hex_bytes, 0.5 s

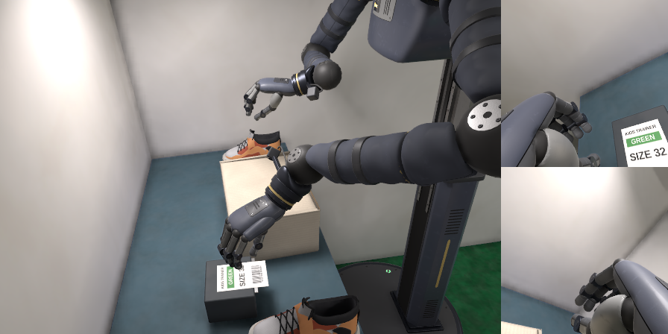R -24 407 940, -56 82 11, -80 -57 16, 10, tips 15 34 124, 21 59 125, 4 60 125, -13 60 122, -27 62 109. L -58 526 529, -15 99 -5, 92 16 35, 28, tips 15 -26 124, 21 -69 125, 4 -69 125, -12 -68 122, -27 -71 109. Base. Camera 718, -4 53 85, 100 8 0

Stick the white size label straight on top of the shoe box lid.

800800800800800800E4B80080080080080080080080080080080080080080080084197A856B7F86990CAFF800800800800800800800800800800800800800800800800800800
